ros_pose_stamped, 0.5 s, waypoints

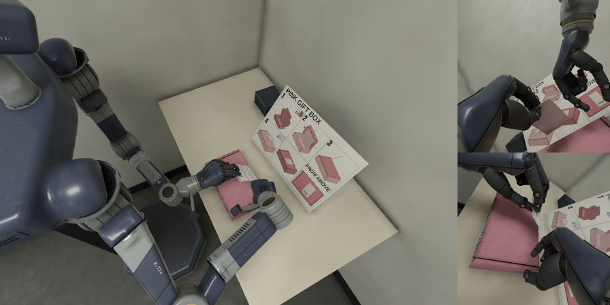R 468 -258 971, 1 1 -100, 34 94 1, 15, tips 15 25 124, 15 68 125, 7 43 74, -10 40 66, -21 39 60. L 438 -157 1017, 87 -2 -50, -50 3 -87, 0, tips 15 -41 123, 23 -53 125, 6 -52 125, -10 -43 56, -22 -42 51. Base. Camera 254 -494 1779, 22 48 -85, 90 -44 -1
right_pose: {position: {x: 0.4677, y: -0.2581, z: 0.9705}, orientation: {x: 0.172, y: 0.985, z: 0.006, w: 0.003}}
right_gripper: {position: 0.0154}
right_thumb: {thumb_x: 0.0147, thumb_y: 0.0254, thumb_z: 0.1245}
right_index: {index_x: 0.0151, index_y: 0.0684, index_z: 0.1253}
right_middle: {middle_x: 0.0067, middle_y: 0.0432, middle_z: 0.0744}
right_ring: {ring_x: -0.0095, ring_y: 0.0405, ring_z: 0.0657}
right_little: {little_x: -0.0212, little_y: 0.0390, little_z: 0.0596}
left_pose: {position: {x: 0.4377, y: -0.1571, z: 1.0169}, orientation: {x: -0.598, y: 0.625, z: -0.357, w: 0.353}}
left_gripper: {position: 0.0000}
left_thumb: {thumb_x: 0.0151, thumb_y: -0.0415, thumb_z: 0.1233}
left_index: {index_x: 0.0228, index_y: -0.0532, index_z: 0.1247}
left_middle: {middle_x: 0.0062, middle_y: -0.0523, middle_z: 0.1248}
left_ring: {ring_x: -0.0098, ring_y: -0.0429, ring_z: 0.0558}
left_little: {little_x: -0.0220, little_y: -0.0422, little_z: 0.0508}
base: {forward: 0.0000, left: 0.0000, turn_left: 0.000}

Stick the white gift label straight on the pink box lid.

right_pose: {position: {x: 0.4679, y: -0.2583, z: 0.9704}, orientation: {x: 0.172, y: 0.985, z: 0.006, w: 0.003}}
right_gripper: {position: 0.0153}
right_thumb: {thumb_x: 0.0146, thumb_y: 0.0252, thumb_z: 0.1245}
right_index: {index_x: 0.0150, index_y: 0.0687, index_z: 0.1253}
right_middle: {middle_x: 0.0066, middle_y: 0.0432, middle_z: 0.0745}
right_ring: {ring_x: -0.0095, ring_y: 0.0404, ring_z: 0.0658}
right_little: {little_x: -0.0210, little_y: 0.0391, little_z: 0.0597}
left_pose: {position: {x: 0.4227, y: -0.1569, z: 0.9793}, orientation: {x: -0.598, y: 0.629, z: -0.355, w: 0.347}}
left_thumb: {thumb_x: 0.0161, thumb_y: -0.0487, thumb_z: 0.1208}
left_index: {index_x: 0.0218, index_y: -0.0482, index_z: 0.1227}
left_middle: {middle_x: 0.0061, middle_y: -0.0476, middle_z: 0.1227}
left_ring: {ring_x: -0.0099, ring_y: -0.0431, ring_z: 0.0557}
left_little: {little_x: -0.0217, little_y: -0.0422, little_z: 0.0507}
base: {forward: -0.0002, left: -0.0002, turn_left: 0.000}
